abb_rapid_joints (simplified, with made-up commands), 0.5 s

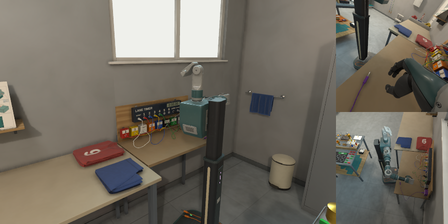R joints 100 92 -110 76 -54 100 84, 310 -507 960, -26 2 -97, 9 100 0, 28, tips 15 25 124, 24 68 125, 6 69 125, -10 40 66, -22 39 59. Torso joints 707. Base. Camera -601 1145 1556, 59 -76 -26, -79 -61 0
MoveAbsJ [100.0,92.3,-110.0,76.4,-54.1,100.2,84.3], v10, fine, tool0;
g_MoveTo 27.8;
Set_thumb [15.1,25.5,124.2];
Set_index [23.6,67.8,125.3];
Set_middle [6.1,68.8,125.0];
Set_ring [-9.7,40.4,65.9];
Set_little [-21.6,39.3,59.5];
Set_torso [706.8];
Set_base [0.0,0.0,0.0];

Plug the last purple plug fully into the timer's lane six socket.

MoveAbsJ [102.4,105.1,-110.7,83.6,-54.6,89.2,96.8], v150, fine, tool0;
g_MoveTo 28.2;
Set_thumb [15.4,25.0,124.2];
Set_index [23.5,67.9,125.4];
Set_middle [6.1,68.8,125.3];
Set_ring [-9.8,40.5,66.5];
Set_little [-21.5,39.4,59.5];
Set_base [0.2,-0.1,0.0];
